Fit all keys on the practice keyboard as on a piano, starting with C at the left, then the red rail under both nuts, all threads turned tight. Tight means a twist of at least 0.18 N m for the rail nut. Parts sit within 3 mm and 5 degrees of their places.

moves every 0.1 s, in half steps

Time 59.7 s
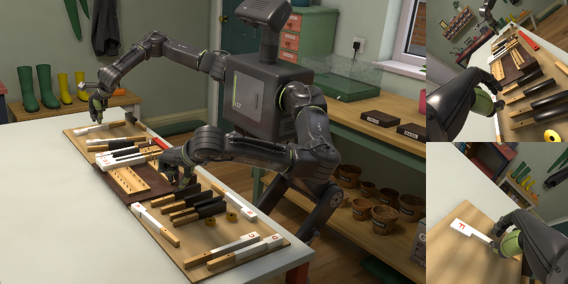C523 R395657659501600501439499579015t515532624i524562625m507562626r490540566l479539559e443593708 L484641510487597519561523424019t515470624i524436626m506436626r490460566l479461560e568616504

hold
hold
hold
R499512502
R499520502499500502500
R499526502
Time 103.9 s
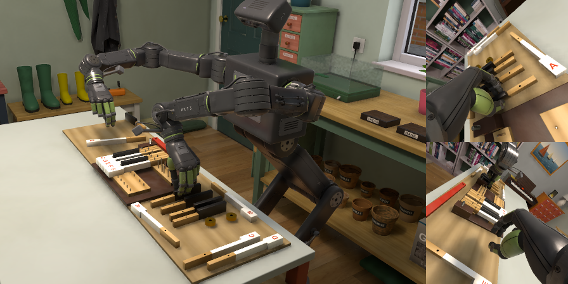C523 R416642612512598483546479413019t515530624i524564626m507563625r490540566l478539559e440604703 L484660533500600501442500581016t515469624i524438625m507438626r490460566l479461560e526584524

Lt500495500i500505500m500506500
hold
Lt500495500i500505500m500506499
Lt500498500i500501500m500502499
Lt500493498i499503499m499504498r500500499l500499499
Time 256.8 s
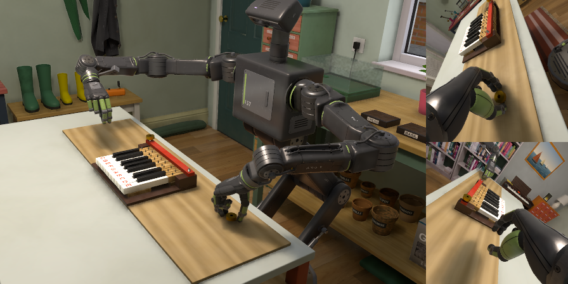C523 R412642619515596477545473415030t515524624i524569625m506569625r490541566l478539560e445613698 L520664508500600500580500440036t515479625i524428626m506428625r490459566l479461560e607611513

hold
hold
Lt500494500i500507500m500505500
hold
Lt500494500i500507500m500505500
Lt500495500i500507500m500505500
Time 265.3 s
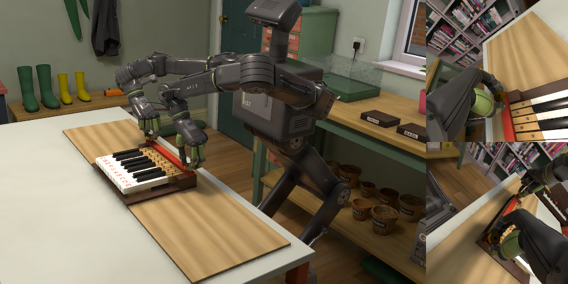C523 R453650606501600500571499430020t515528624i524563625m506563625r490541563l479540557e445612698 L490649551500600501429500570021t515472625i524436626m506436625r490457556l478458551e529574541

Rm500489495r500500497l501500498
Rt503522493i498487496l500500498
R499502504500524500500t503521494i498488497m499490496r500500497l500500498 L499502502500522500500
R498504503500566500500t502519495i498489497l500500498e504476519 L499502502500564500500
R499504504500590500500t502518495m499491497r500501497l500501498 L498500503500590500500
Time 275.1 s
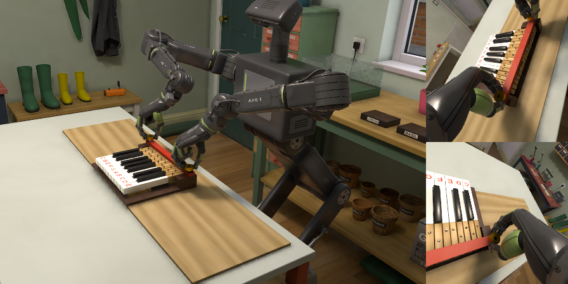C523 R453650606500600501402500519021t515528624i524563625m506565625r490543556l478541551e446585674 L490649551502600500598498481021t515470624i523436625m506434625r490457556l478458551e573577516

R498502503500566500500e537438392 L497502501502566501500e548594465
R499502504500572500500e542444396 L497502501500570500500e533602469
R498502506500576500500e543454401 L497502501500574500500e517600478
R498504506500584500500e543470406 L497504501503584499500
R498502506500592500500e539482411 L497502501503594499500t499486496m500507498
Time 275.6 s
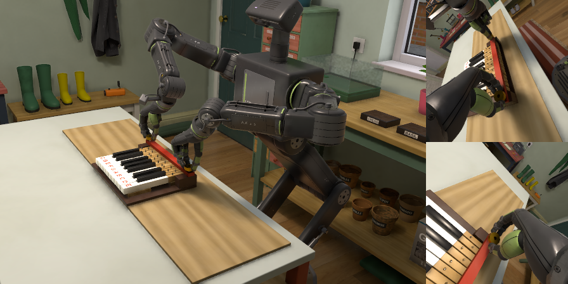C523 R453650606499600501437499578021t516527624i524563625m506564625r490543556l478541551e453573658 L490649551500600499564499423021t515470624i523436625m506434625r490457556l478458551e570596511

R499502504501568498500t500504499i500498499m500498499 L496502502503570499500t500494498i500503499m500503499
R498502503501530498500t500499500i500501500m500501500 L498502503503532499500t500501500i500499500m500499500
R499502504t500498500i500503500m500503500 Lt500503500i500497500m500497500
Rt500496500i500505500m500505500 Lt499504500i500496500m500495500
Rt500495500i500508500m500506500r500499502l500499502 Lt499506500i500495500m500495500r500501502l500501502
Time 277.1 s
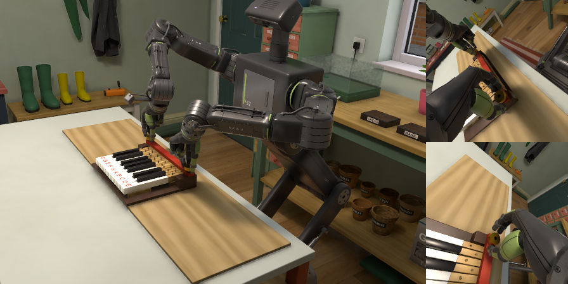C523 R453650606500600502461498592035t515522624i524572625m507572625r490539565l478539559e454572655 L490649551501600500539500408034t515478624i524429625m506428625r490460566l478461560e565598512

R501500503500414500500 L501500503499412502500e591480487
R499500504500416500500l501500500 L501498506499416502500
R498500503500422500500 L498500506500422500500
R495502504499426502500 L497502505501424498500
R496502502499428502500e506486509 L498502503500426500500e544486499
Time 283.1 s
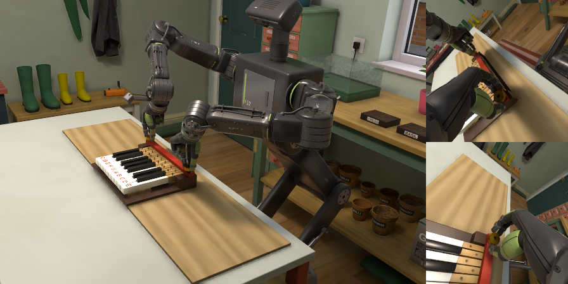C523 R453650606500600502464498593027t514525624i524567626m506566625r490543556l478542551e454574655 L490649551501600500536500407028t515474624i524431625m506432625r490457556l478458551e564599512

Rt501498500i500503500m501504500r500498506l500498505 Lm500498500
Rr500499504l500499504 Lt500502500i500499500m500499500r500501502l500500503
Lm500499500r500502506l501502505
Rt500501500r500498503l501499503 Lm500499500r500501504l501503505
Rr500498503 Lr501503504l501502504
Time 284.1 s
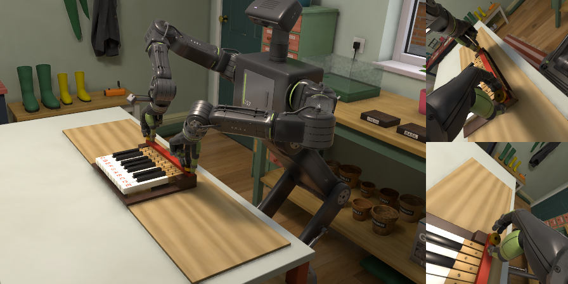C523 R453650606500600502455498589034t515522624i524572626m507572625r490539565l479538559e454573656 L490650551501600500546500411034t515478624i524429625m506429625r490461565l478461559e567598511

R499500504500414500500 L502500504499414502500r500499501
R499500504499420502500 L501498506499420502500e574474495
R498502503499424502500 L498500506500424500500r500500501
R495502504500428500500 L497502505500426500500
R496502502500428500500 L497504505501426498500
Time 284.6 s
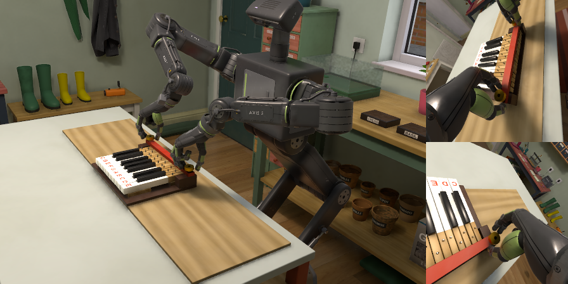C523 R453650606500600501404499527034t515522624i524572626m507572625r490540566l479539559e452570669 L490650551501600499596499472034t515478624i524429625m506429625r490460566l478461559e575588512

R496502502500424500500e503490521 L498502503500422500500e525514495
R498502503500422500500 L498502503500418500500
R498500503500416500500 L498500503500414500500
R497502505500406500500e498508552 L495500504500406500500
R495502507498400499500 L495502504500398500500
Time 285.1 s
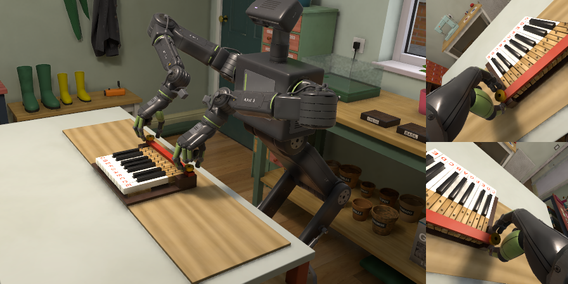C523 R453650606500600501408500460034t515522624i524572626m507572625r490540566l479539559e451574691 L490649550501600500592499540034t515478624i524429625m506429625r490460566l478461559e563586515

R495502504498406499500 L496502502498402499500e457486517
R495502504500414500500e505500518 L497502501498412499500
R498500503500422500500 L497502501501422498500
R496500502500430500500 L499502502501430498500
R494500501500438500500e490506479 L499502502498436499500e489492509
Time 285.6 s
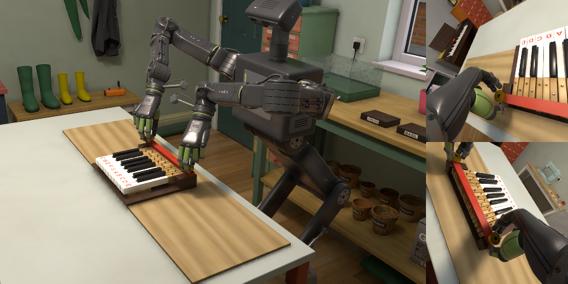C523 R454650606500600500466500406034t515522624i524572626m507572625r490540566l479539559e453579706 L490649551500600501534499594034t515478624i524429625m506429625r490460566l478461559e543583524

R495500504500440500500e482532480 L497502501498438499500e494468515
R497502505498434499500e475552476 L496500502500436500500e498456521
R497502505498430499500e472558464 L498500503500432500500e499462519
R498502503500428500500e472556449 L498500503500430500500e500470517
R499502502500416500500 L497502501500418500500e498474518
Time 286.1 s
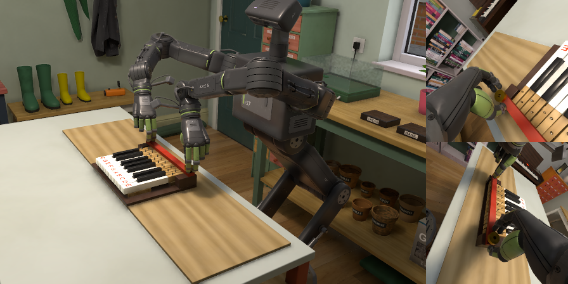C523 R453650606501600500532500405034t515522624i524572626m507572625r490540566l479539559e448596707 L490650551500600501467500594034t515478624i524429625m506429625r490460566l478461559e533574537

R499502502500406500500t500505500i500493499m500495500e470530412 L498502499500408500500t500496500i499505500m500504500
R500500500497434501500 L497500501500436500500m500505500
R501504503498472499500t500505500i500494500m500495500 L499502502500476500500t500496500i500506500m500505500
R499502504t500501500i500501500m500495500 Lt500496500i500505500m500505500
Rt500499500i500501500m500495500 Li500505500m500505500
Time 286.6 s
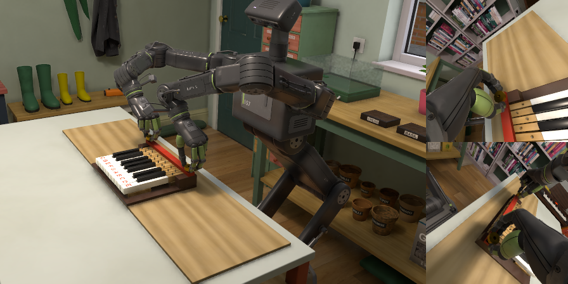C523 R453650606502600499571498430025t515526625i524566626m507566625r490540566l479539559e445602698 L490650551500600501429500570024t515474624i524435626m506434625r490460566l478461559e529574541

Rt500501500i500499500m499500500 L498500503t501500500i500501500m500501500
Rt501507498i499495499m500498498l500501500 Lt500494498i499504498m500503498r500500499
Rt501511498i499494499m500496498r500500497l500501498 Lt501487496i499507497m500505497r500500497l501500497
R499502504499506502500t501509498l501500497 L498502503500504500500t501483495i499509497m500508497
R498502503501538503500t501509498i499494499m500495499r500500497l501500497 L498500503500536500500r500500497
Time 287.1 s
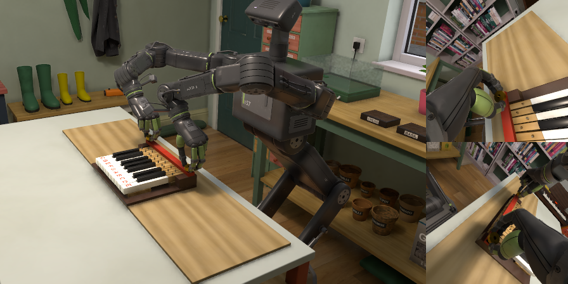C523 R453650606501600499570499429022t515528624i524565625m506565625r490540564l479539557e445602699 L490650551500600501430500571021t516472624i524436625m506435625r490460564l479461557e529574541

R498502503502576501500t501511497m499494498r500500497l501501498e509464518 L499500502500576500500r500500497l501500498e552476463
R498502503498588499500t501512497i499493498l500500498e512448518 L499500502498588499500r500500497l501500498
R498502503498580499500t501514496i499492497m500494497r500500497l500500498 L498500503498580499500i498508498r500500497l500500498
R498502503498574499500t501515496i499491497m500493497l500500498 L498500503500574500500t500485496r500500497l500500498
R499502502500572500500r499500497l500501498 L499500502500572500500
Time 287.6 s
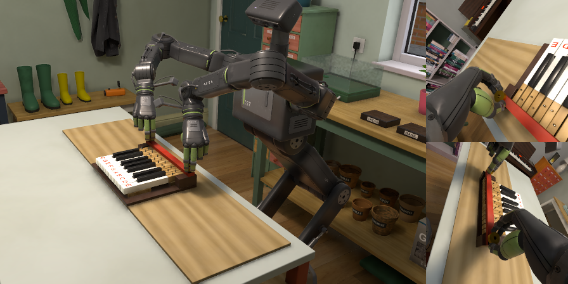C523 R453650606500600500513500401021t515528624i524564625m506564625r491540560l479539554e450594709 L490650551501600500487500599021t516471624i524436625m507435625r490460560l479461554e537570536

R499502502501572498500t501516496l500501498 L499500502500570500500m499508497r500499498l500499498e579492445
R498502503501572498500t502516496r500501498e485480448 L499500502500570500500
R498502503500578500500 L499500502500576500500
R496502502500586500500t504515496r500501499l500501499 L499502502500584500500r499499499l500499499
R496502502500592500500 L501502503500590500500e622524431
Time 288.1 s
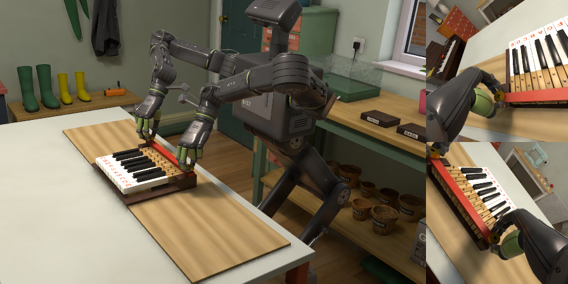C523 R453651606500600500447501415021t513528624i524564625m506565625r490541557l479541552e449591705 L490650551501600500554499584021t516471624i524436625m506435625r490459558l479459552e551569526

R497502501500600500500 L501502503500598500500
R497502501500600500500r500501499e483462348 L499502502500598500500t500486496r500499499l500499499e630536441
R497502501502590501500 L500502500500588500500
R496500502502582501500 L500502500501580498500
R496502502502576501500e505484372 L499502502501572498500
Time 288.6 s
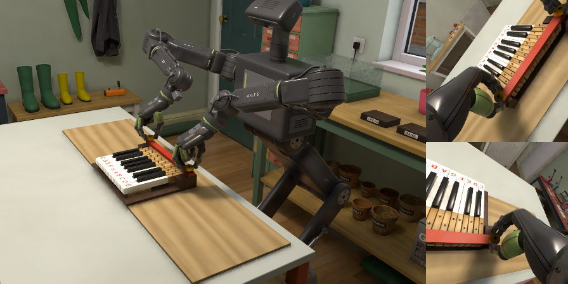C523 R453651606500600500401500485021t514528624i524564625m506564625r490542556l478541551e445587682 L490650551501600500599499515021t515471624i524436625m506435625r490458556l478458551e570574517

R496502502502570501500e516468380 L499502502500566500500e567546473
R498502503503566499500e526450387 L499502502502564501500e561574467
R496502502501568498500e536444391 L499502502503566499500e550592466
R496502502501572498500e539450393 L499502502500570500500e535598473
R498502503500576500500t504517495r499501500e540462399 L499502502498574499500e517596478
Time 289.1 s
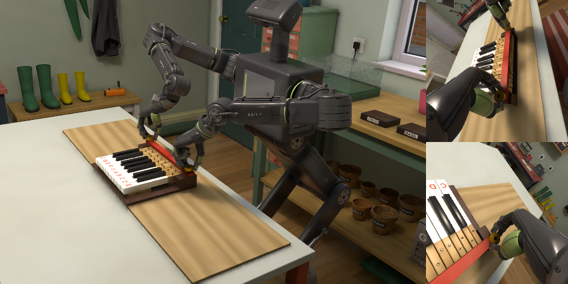C523 R453650606500600501415500553021t513528624i524563625m506564625r490542556l478541551e450577665 L490650551500600500585500447021t515471624i524436625m506435625r490458556l478458551e574589512

R498502503503584499500e541470402 L500504500499584497500
R496502502501594498500t504516495i498493498m500494498e544476404 L499504502501594498500t499487497r500499500
R496502502501574498500t502508498i499497499m500497499 L499502502500576500500t499494499i499504499m500504499
R499502502500536500500t500501500i500501500m500501500r501500500e525494442 L499502502500538500500t500501500i500499500m500500501r500501500
Rt501498500i501503500m500502500 Lt501502500i500498500m500498500r500501500
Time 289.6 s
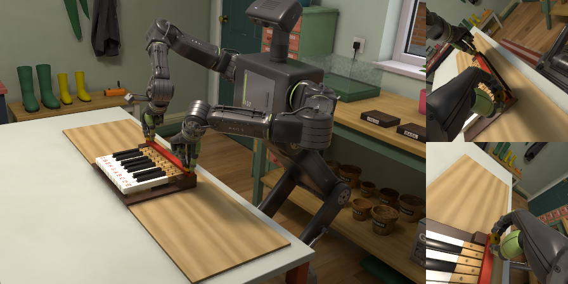C523 R453650606500600501463499593022t513527624i524564625m506565625r490543556l478541551e455572655 L490649551500600500536500407022t515472624i524435626m506434626r490458556l478458551e564599512

R499502502501502498500t501496500i501505500m500504500 Lt500504500i500496500m500496500
Rt501495500i500506500m500506500r500498502l500499501 Lt500506500i500493500m500494499r500501502l500501502
Rt501496500r500498504l501497503 Lt500504500r500501503l500501503
Rt501498500l501498505 Li500497500m501498500r500501507l501502506
Rt501500500r499499507 Ll501501503
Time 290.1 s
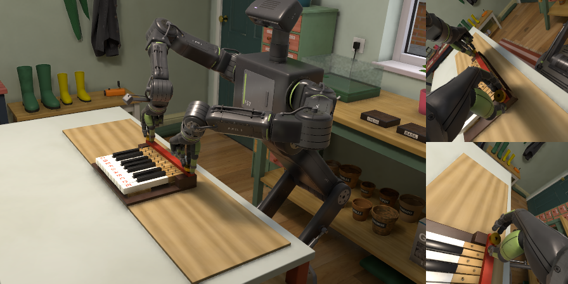C523 R453651606500600502464498593034t514522624i524571625m506572625r491541560l479539554e455572654 L490650550501600500536500407035t515478624i524428626m506428625r490460560l478459554e564599512

R499500504i500501500 Lr500500504l500500502
R499500504l500500502 Lr500500502l500500502
Lr500500502
Rr500500501l500500502 Lr500500502
Ll500500501
R498502503500474500500l500500502 L499502504500474500500
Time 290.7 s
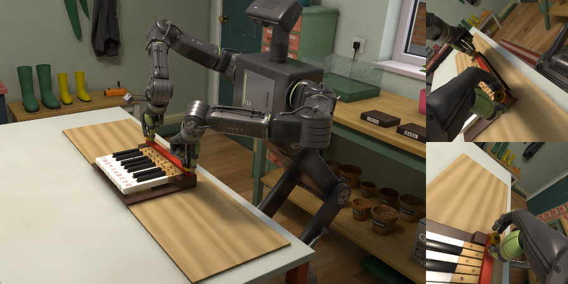C523 R453650606501600502464498593035t515522624i524572625m506572625r490540566l478539558e455572654 L490650551501600500536500407035t515478624i524428626m507428626r490460566l478460558e564599512

R498502503500434500500 L499502504500432500500
R501500503499412502500 L501500503500412500500l501501501
R502500504499416502500 L502498504499416502500e581478492
R498502503500422500500 L498500506500422500500
R495502504500426500500e508482506 L497500505500424500500
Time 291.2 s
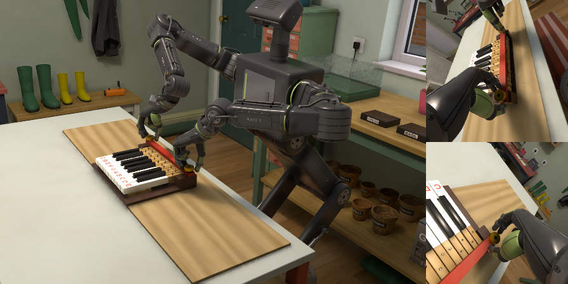C523 R453650606500600502413499548035t515522624i524572625m506572625r490540566l478539560e454569663 L490650551500600500587500451035t515478624i524428626m507428626r490460566l479461559e574592511

R495502504498428499500 L497502505501424498500
R498502503500428500500 L498502506501426498500
R498502503499422502500e502494526 L499504504498420499500e518512495
R498500503497414501500 L498502503498412499500
R497500505500406500500 L496502502500404500500
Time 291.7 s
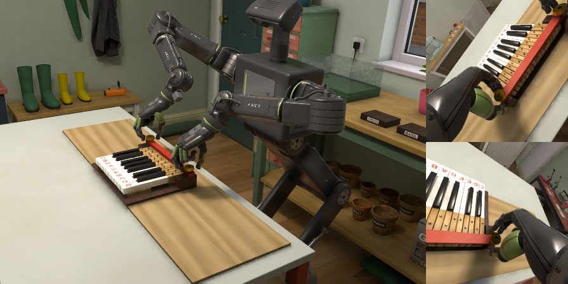C523 R453651606500600501401500486035t515522624i524572625m506572625r490540566l478539560e452570682 L490650551501600500599499514035t515478624i524428626m507428626r490460566l479461559e569589513

R495502504500400500500e489532563 L495500504500398500500
R495502504500402500500 L496502502500400500500
R494502505500410500500 L496502502498408499500e460492516
R496502502500418500500 L497504501499416497500
R496500502498426499500 L498502499499424497500
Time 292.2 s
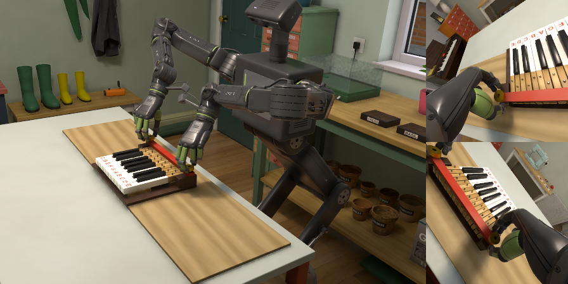C523 R453651606500600500454500411035t515522624i524572625m506572625r490540566l478539560e452579704 L490650551500600500546499589035t515478624i524428626m507428626r490460566l479461559e547585522

R496500502500434500500 L500502500500432500500e487488513
R495500504500436500500e486518478 L498502503500436500500e493462517
R497502505500434500500e477548477 L496500502500436500500e495454521
R497502505500432500500e473560469 L496500502498434499500e496464519
R498502503500430500500e473556455 L496500502498432499500e499470516
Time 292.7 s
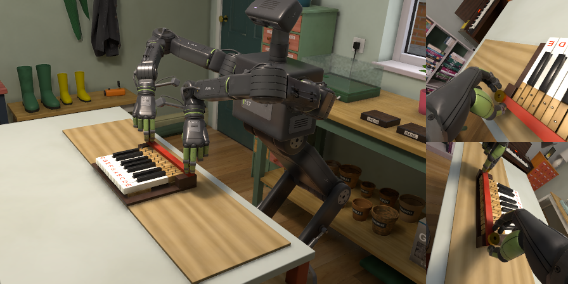C523 R453651606500600500507500400035t515522624i524572625m506572625r490540566l478539560e450592708 L490650551500600501492499600035t515478624i524428626m507428626r490460566l479461559e535577533

R498502503500420500500e471552436 L497500501500422500500e499470519
R499502502500406500500 L498500499500408500500e498470521
R500502500498420499500t500505500i500496500m501496500 L499500502500422500500t500496501i500506500m500506500
R500500500498458499500 L499500502500460500500
Rm500496500 Lt500495500i500506500m500506500
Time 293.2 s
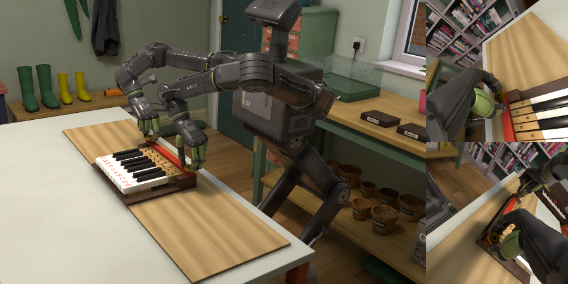C523 R453650606502600500571499429028t515525624i524569625m507569625r490540566l478539560e445602698 L490650551500600500429500570028t515475625i524433626m507433626r490460566l479461559e529573542

R499502504t500499500i500496500m500496500 Lt500494500i500506500m500506500
Rm500496500 Lt500499500i500506500m500506500
Ri500496500m500496500 Lt500496499i499503499m500502499
Ri500496500m500496500 L496502502t500489497i499505498m499504497r500500498l500500499
Ri500498500m500501500 Lt501482495i498508497m499506496r500500497l500500497
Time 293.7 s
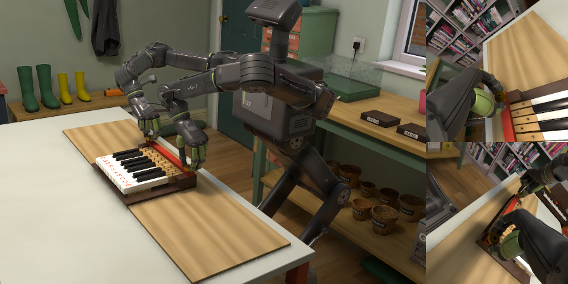C523 R453650606501600500571499430025t515524624i524564625m506564625r490540566l478539560e445602698 L490650551501600501429500570022t515473625i524436626m506436626r490460565l479461559e529573542

Rt501507499i499499499m500498499l501500499 Lt502482495i499509497m499508497
Rt501513497i498496498m499495498r500500497l501500497 L498500503t502482495i499510497m500509497r500500497l501500497
Rt501515496i498494498m499493497 Lr500500497
Rt501512497m500494498r500500497l501500497 Li498511497l501499498
R498502503500522500500t501509498r500500497l501501497 L499500502500522500500m500508497r500500497l500500498e535484473
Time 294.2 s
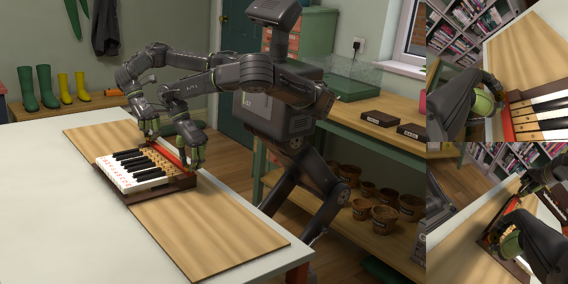C523 R453650606501600500571499430021t515528624i523565625m506563625r490540563l479539557e445602698 L490650551501600500429500570021t515472624i524436626m506437625r490460561l479461555e529573542

R498502503500562500500 L499500502500562500500
R498502503499586502500t501510498r500500497l500500498e510462524 L498500503500586500500r500499497l500500498
R498502503499584502500t501512497i499492498m499494498r500501497l500500498 L498500503500584500500
R498502503498576499500t501514496m499493497l500500498e505454496 L498502503500576500500
R498502503498574499500t501515496i499492498r500501498l500501498 L498500503500572500500r499499499l500499499
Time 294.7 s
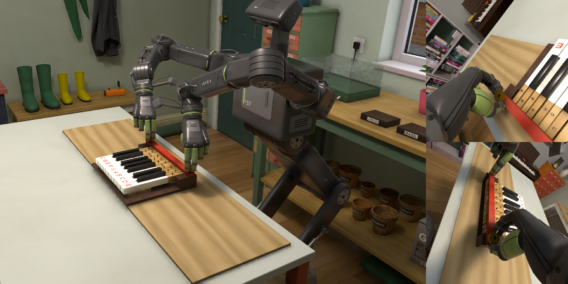C523 R453651606500600500512500401021t515527624i523564625m506563625r490540558l479540553e449596709 L490650551501600501488500599021t515472625i524436626m506437625r491459557l479460552e536569538

R498502503500572500500r500501498 L498500503500572500500
R498502503501572498500t501513496m500495498l500501499e487478455 L498502503500570500500e582494444
R498502503500576500500t501515496m500494498r500501499l500501499 L498500503500574500500r500499499l500499499
R496502502500582500500r500502499 L498500503500580500500
R497502501500588500500 L498502503500586500500e615520428
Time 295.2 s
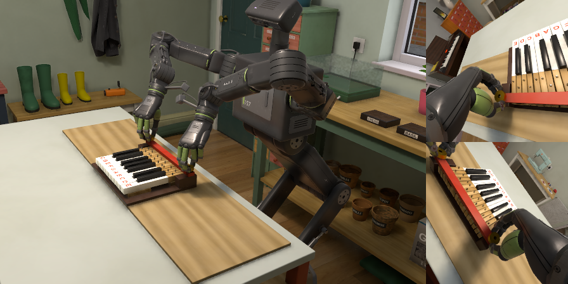C523 R453651606500600500452500412021t514528624i523564625m506563625r490541557l478541551e449593706 L490650551501600500548499588021t515472624i524436626m506436625r490458556l478459551e549568529

R497502501500598500500 L499502502500596500500
R496502502500602500500 L501502503500600500500e634536434
R496502502500594500500 L501502503500592500500
R496502502500584500500e497476355 L499502504501584498500
R498502503502578501500 L499502504501576498500
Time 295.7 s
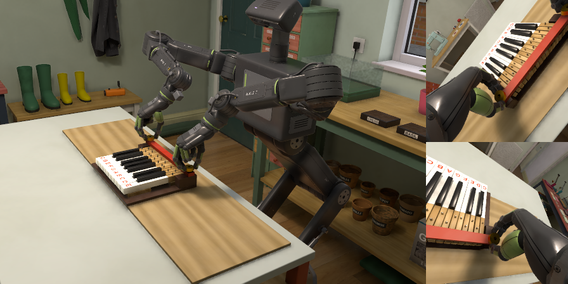C523 R453651606500600500401500486021t513527624i523563625m506563625r490543556l478542551e445588684 L490650551502600499599499513021t514471624i524436626m506436626r490458556l478458551e569572518

R498502503502570501500e514466374 L499502502503568499500
R498502503501566498500e526446384 L499502502502564501500e566560467
R498502503501564498500t504516496e531444391 L499502504502562501500t504483495r500499500e558590462
R499502502501570498500e537452392 L501502503501566498500e543602462
R496502502501574498500e538460395 L501504503501572498500e528602473
